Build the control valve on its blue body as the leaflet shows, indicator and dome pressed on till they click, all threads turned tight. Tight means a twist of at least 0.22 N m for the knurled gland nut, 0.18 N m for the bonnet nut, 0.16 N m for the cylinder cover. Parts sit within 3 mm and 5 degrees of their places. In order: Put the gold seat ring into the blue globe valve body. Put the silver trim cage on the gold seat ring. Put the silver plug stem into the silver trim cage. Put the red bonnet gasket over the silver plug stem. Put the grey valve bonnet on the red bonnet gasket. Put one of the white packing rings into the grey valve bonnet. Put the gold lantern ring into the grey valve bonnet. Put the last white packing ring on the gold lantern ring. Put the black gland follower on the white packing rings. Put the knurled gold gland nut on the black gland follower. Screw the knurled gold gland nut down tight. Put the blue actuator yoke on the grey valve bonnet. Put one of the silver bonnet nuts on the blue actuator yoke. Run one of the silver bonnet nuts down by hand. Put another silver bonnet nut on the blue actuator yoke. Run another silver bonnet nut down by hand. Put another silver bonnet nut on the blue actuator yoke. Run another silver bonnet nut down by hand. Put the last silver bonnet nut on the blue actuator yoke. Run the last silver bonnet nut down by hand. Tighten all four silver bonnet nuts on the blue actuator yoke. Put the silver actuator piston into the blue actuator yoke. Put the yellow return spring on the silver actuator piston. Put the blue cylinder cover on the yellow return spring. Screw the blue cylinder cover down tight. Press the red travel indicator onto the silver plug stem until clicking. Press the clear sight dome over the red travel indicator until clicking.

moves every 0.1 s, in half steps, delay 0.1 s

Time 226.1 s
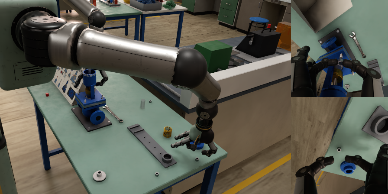C531 R565682460506598517409498542024t500478629i523601630m500520631r477603629e528565396 L449658539496599486600504498009t500516628i523418643m500489630r477418643e400557593

hold
hold
hold
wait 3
L500500498
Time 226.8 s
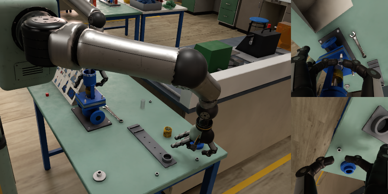C531 R565682460506598517409498542024t500478629i523601630m500520631r477603629e528565396 L448658539496599486600504498009t500516628i523418643m500489630r477418643e400558593

hold
hold
hold
L498502500
L498504500
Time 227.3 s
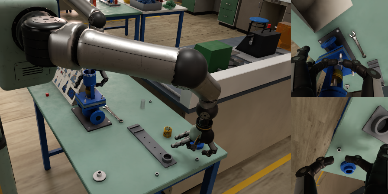C531 R565682460506598517409498542024t500478629i523601630m500520631r477603629e528565396 L449658539496599486600504498009t500516628i523418643m500489630r477418643e400558593

L500508500
L500508500500500498500
L500508500
L498508500
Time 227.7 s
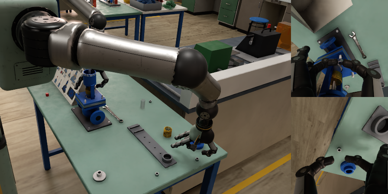C531 R565682460506598517409498542024t500478629i523601630m500520631r477603629e528565396 L449660539496599486600504498009t500516628i523418643m500489630r477418643e401559593

L498510500
L498510500
L498510500
L498508500
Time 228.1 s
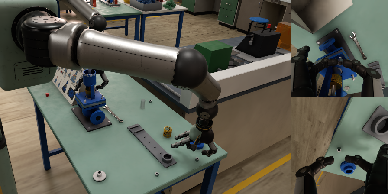C531 R565682460506598517409498542024t500478629i523601630m500520631r477603629e528565396 L449662539496599486600503498009t500516628i523418643m500489630r477418643e401560593

L498506500
L498498500
hold
hold
